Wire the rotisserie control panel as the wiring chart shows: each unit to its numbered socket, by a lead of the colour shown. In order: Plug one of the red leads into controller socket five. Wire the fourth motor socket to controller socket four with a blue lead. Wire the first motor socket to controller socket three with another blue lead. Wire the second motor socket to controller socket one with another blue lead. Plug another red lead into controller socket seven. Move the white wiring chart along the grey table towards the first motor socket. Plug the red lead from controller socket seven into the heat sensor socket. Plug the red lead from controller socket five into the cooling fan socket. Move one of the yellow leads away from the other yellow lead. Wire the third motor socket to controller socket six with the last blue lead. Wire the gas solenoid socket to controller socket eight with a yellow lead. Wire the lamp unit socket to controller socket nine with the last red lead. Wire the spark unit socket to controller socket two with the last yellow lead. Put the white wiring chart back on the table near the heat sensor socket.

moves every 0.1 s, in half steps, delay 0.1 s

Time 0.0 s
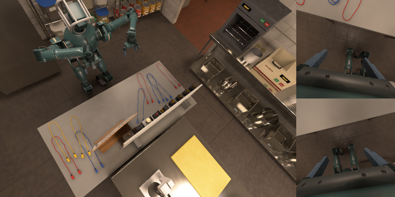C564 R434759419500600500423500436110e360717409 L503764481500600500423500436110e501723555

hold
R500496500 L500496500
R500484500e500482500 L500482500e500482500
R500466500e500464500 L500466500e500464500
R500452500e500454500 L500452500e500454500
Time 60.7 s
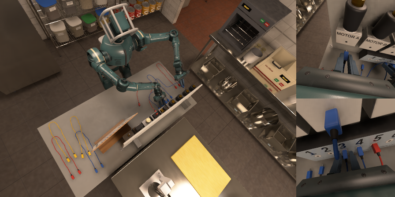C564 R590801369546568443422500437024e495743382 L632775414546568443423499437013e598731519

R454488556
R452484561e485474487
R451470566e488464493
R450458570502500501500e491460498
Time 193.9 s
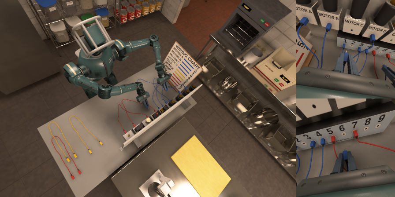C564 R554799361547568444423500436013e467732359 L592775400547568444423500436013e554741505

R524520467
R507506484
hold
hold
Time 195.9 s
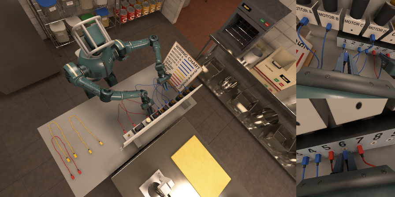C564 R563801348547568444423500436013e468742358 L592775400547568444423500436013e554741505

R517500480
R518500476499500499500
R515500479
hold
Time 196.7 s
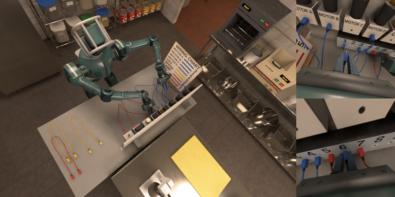C564 R564801346546569444423500436013e469743359 L592775400547568444423500436013e554741505

R497500503
hold
hold
R497500503500500500511
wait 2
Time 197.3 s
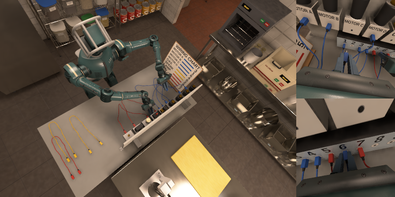C564 R564802347547568444423500436016e468743358 L592775400547568444423500436013e554741505

hold
R490498510 L507500484
R475494529e493476493 L522500457
R463492547e491466494 L530500440
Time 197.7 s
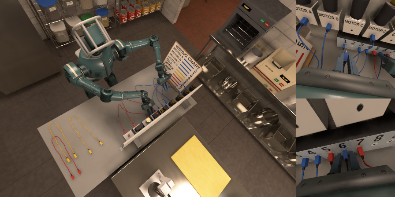C564 R563801348547568444423500436024e468742358 L592775399547568444423500436013e554741504

R454490556e490462496 L532500439
R449482562 L523498456499500501500
R444470563 L510498479
R442462563500502503500
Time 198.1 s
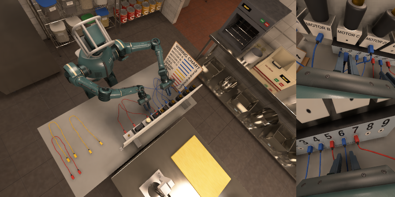C564 R554799359547568444423500436024e466734357 L598774387546568444423500436013e558738492

R442458563e487456504
R449460556e487460504
R457468545e492470506
R472480529e494480506
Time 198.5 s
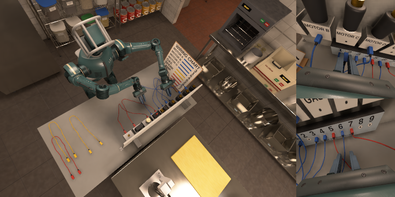C564 R541789373547568443423500436024e462724357 L598775387546568443423499436013e558738492

R487492513
hold
hold
L511494494
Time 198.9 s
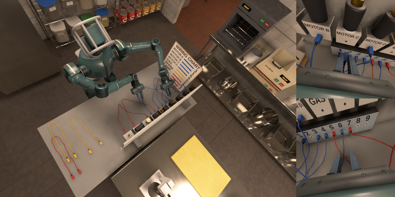C564 R538787375546568443423500437024e462723358 L598775387546568443423499436013e558738492

L521488490
L522488486
L521492484
L518496484
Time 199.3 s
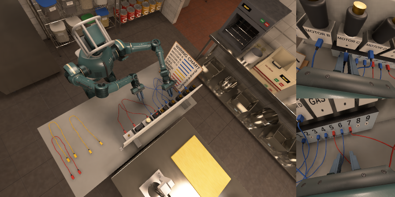C564 R538787375546568443423499437024e462723358 L602773385546568443423499436013e558738489

L515498484
L514498483
L514498483e501492479
L517500480
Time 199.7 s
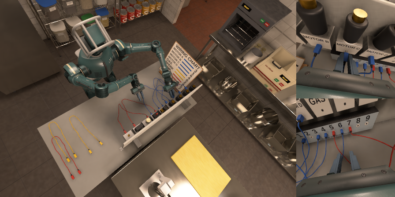C564 R538787375546568443423499437024e462723358 L605772382546569444423499436013e559737485

L518500479
R501502499 L517500483
hold
hold
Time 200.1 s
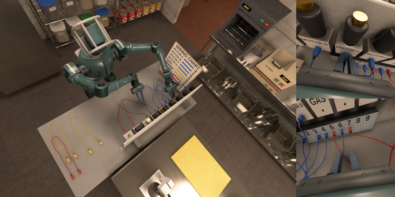C564 R538787376546568443423499437024e462723358 L606772380545570444423499436013e559737482

hold
L507498493
L500498500
L499498501
L499498501
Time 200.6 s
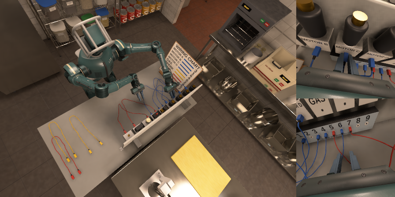C564 R538788375546568443423499437024e462723358 L606772380546569444423499436013e559737483

hold
hold
L499498501500500500511
hold
hold
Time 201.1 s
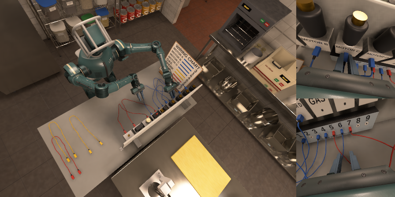C564 R538788375546568443423499437024e462723358 L606772381546568443423499436017e559737484

hold
R487500490 L492498511
R466498472500498500500 L474492533
R444494454 L458486552
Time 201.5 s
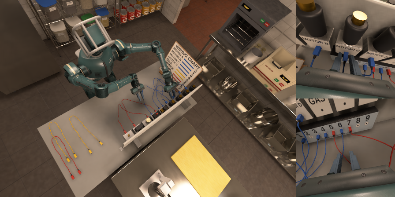C564 R537788375546568443423499437024e461723357 L605772382546568443423499436024e559737485

R428494445501496499500e437476439 L447488560
R421494438e425474436 L440498565
R420494436500496500500e420480439 L432510568
R421496438e414488442 L423520562
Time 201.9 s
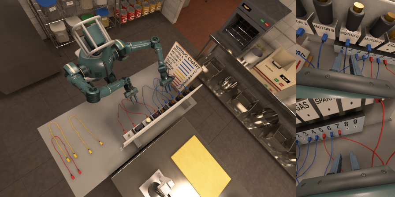C564 R523786363548568445424501435024e449719344 L594770394546568443423499436024e556738499

R421494438500496500500e407490446 L417526551
R420494436e400494451 L411528528500498500500
R421494435499496501500e395498456 L407526499500496500500
R421496435e389504462 L409526470501494501500
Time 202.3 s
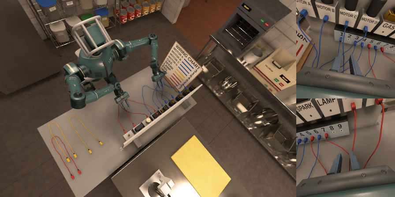C564 R506785350550568446426501432024e429716332 L577775404547568443423500436024e552743511

R421494435500498500500e381510468 L413524452501494501500e527470423
R434496439500498500500e391516478 L416524443500494500500e531466405
R458498443500498500500e416516486 L416522443500496500500e521470392
R480498458 L424522449500496500500
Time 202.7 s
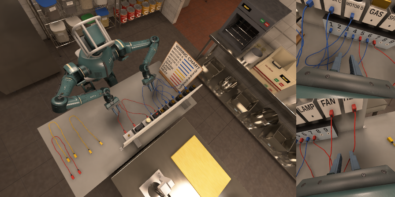C564 R489784335551568448428501430024e401719325 L556781394550568446427500432024e558736491

R493500479 L439516457500496500500
L459510471
L481504488
hold
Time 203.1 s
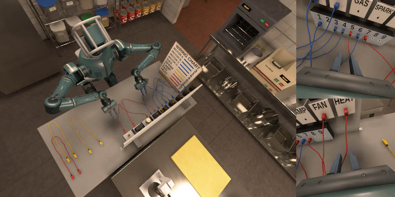C564 R487784331551568448428501430024e398720325 L545784387551568448428500430024e559735477

hold
L500500500
B500499499
B499496491
B498489477
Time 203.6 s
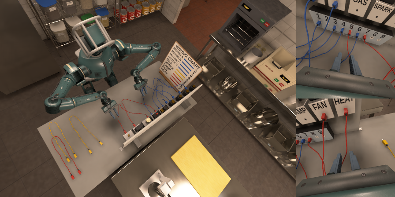C564 R487784331551568448428500430024e398720325 L545784387551568447428500431024e559735477

B496481461
R497500497 B495474448
B494470440
B493468435
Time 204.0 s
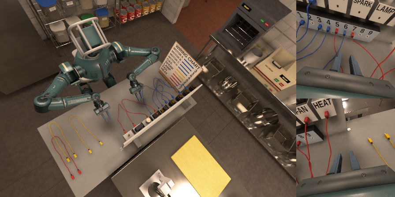C564 R465784320544568442420500440024e371720326 L529784368544568441420500440024e553735452

B493469436
B494472441
B495477451
B496483464
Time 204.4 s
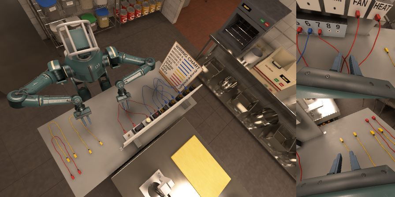C564 R434784311534568435411501454024e347720330 L505784348534568435411501454024e544735430

B498490480
B501495493
B504494497
B508487494
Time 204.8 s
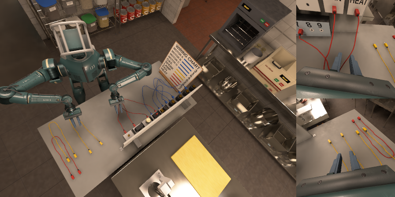C564 R420784308530568433408501460024e334720334 L493784340529568433408501461024e538735419

B512479490
B515472486
B517468484
B518466482
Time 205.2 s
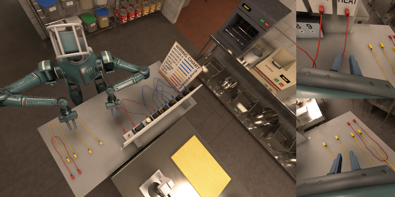C564 R409784299527568432407500463024e322720327 L484784328527568432407500464024e530735404

B518466483
B517468484
B515471485
B513477487
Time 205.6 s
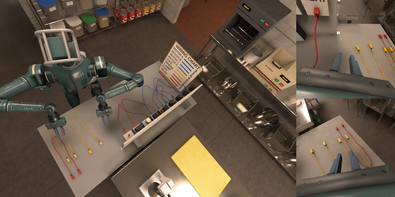C564 R394784288524568431405501467024e311720321 L470784314524568431405500468024e521735390

B510483491
B505491495
hold
hold
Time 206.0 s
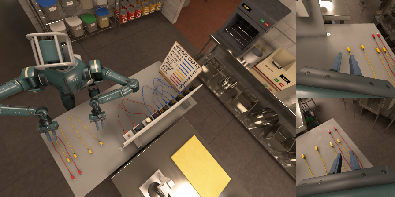C564 R385784281522568430405501470024e302720316 L461784305522568430404501471024e514735379

hold
hold
hold
hold
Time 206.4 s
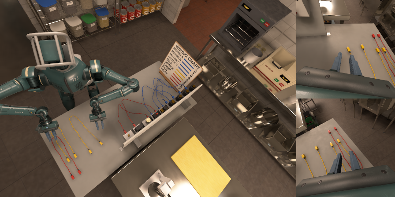C564 R385784282522568430405501470024e302720317 L461784306522568430404500471024e514735380

R492502472500494500500 L476506482500494500500
R484504443500488500500 L451512462500488500500
R476508421500484500500 L431518447500484500500
R475508413500480500500e457542512 L426520441500482500500e415500396
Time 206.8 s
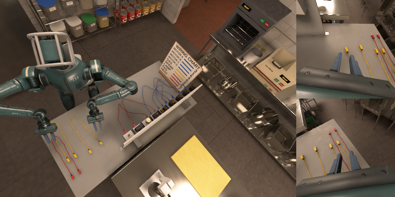C564 R383784276525568431406500466024e298723318 L456785302525568431406500467024e510734371

R474508408500480500500 L422522440500482500500e406500404
R473508406498480499500 L420520440500482500500
R474506408498480499500e485528502 L420522442499482502500
R474506408498478499500e493528496 L422520440499482502500
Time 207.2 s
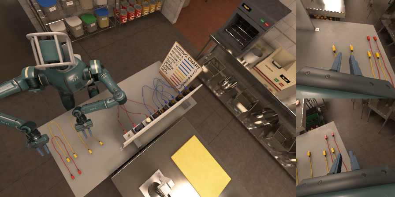C564 R378786257534568436412500453024e292729320 L440789289534568435411501454024e490735351

R472506408498480499500 L422520440500482500500
R473506410498480499500 L422522440500482500500
R479506425499482502500 L427528438500484500500
R484504443497486501500 L436532436500486500500e394534476
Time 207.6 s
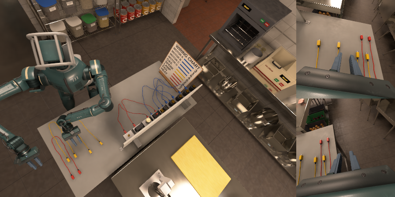C564 R372788236545568442421501439024e293735317 L421795275544569442419501441024e461743337

R493500469 L453536442e414528486
L471534453
R500498500 L490520472
R500500500500500500500 L499508489
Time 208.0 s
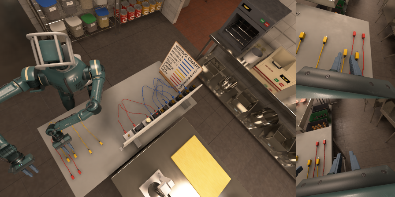C564 R370789230547568444424500435024e295736315 L412801264547569444423501436024e449748335

hold
hold
hold
hold
R501500503
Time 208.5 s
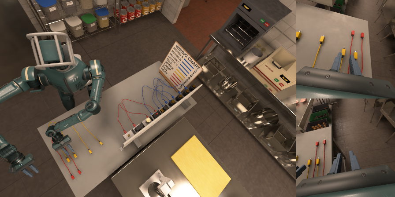C564 R370789230547568444424500435024e295736315 L412802263546568444422500437024e448749335

R501502503 L503498499
hold
hold
hold
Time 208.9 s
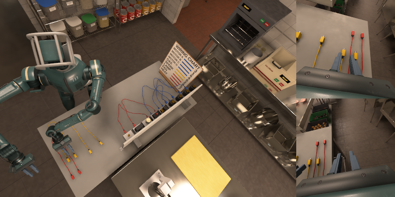C564 R370789230547568444424500435024e295736315 L412802263546568443422500437024e448748335

L516518488500498500500
L530536478
L530542478498498499500
L519536487
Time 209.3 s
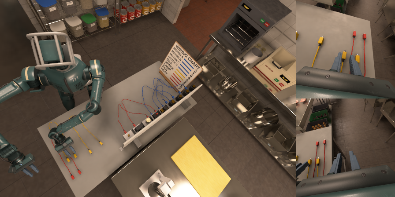C564 R370789230547568444424500435024e294736315 L416806260547568444423500436024e449751335

L508532494
L503530497
L501518498
hold
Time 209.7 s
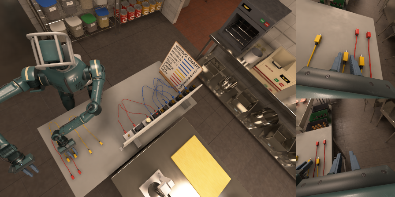C564 R370789230547568444424500435024e294736315 L418813258547568443423500436024e449756335

hold
L500500500500500500476
hold
hold
hold
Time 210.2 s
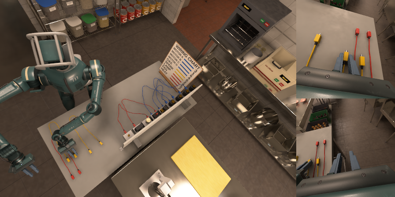C564 R370789230547568444424500435024e294736315 L418813258547568443423500436014e449756335

hold
hold
L497476503
R503500503 L495452509
R521506519e499498502 L502442520e523456501
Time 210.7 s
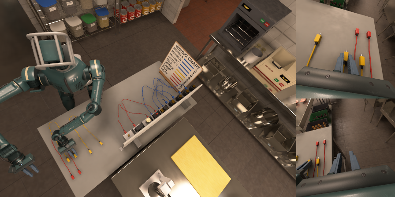C564 R370789230547568444424500435024e295736315 L418810259547568443423500436013e450753335

R543512538e512488495 L515446532
R559518554502498501500e519480493 L538458547502500501500
R568520563 L559470560
R572524566 L569476568
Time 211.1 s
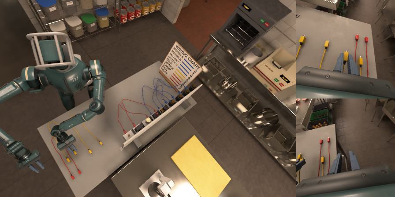C564 R378791237548568444424500435024e296734315 L421801265547568443423500437013e457746336

R572526566500498500500 L568478569500500500500
R572530558 L567478567e584472534
R571536549 L566480564502500501500e578472539
R563538532 L558482556
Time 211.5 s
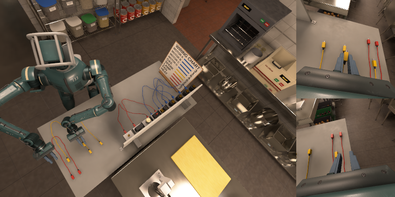C564 R393797250548568445425500434024e302735311 L435795280546568443422499437013e477741342

R549534517 L545486543
R527520506 L524492524
hold
hold
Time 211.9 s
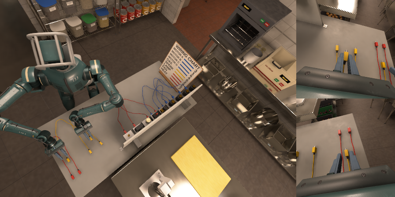C564 R404803255548568445425500434024e310739307 L445792289546569443422500437013e487738348

hold
hold
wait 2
R499498497
hold
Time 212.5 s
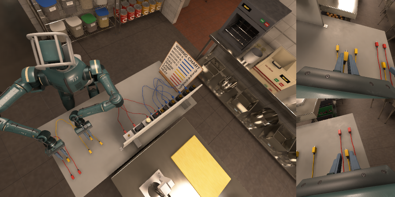C564 R404803255548568445425500434024e310739307 L445792289546569444422500437013e487738348

hold
hold
R510522488500498500500e517506493
R519540479
R519544481502498501500
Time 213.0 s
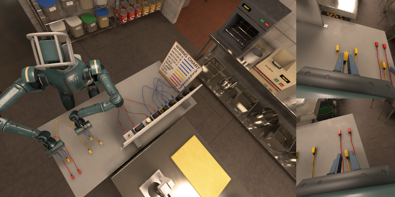C564 R404804254548568445425500434024e311739306 L445792289546569444422500437013e487738348

R512538489
R506532494
R504528495
R503518499
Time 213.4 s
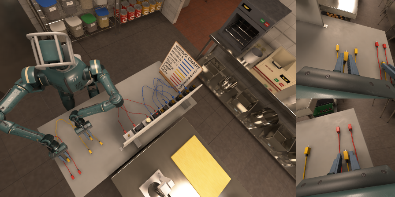C564 R407813251549569446426500433024e316744304 L445793289546569444422500437013e487738348

hold
hold
R500506500500500500476
hold
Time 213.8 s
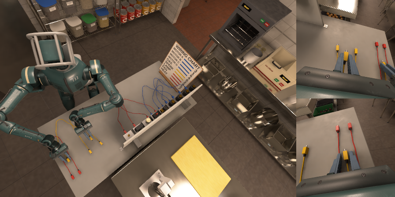C564 R407814251549568446426500433024e316746304 L445792289546569443422500437013e487738348

hold
hold
hold
hold
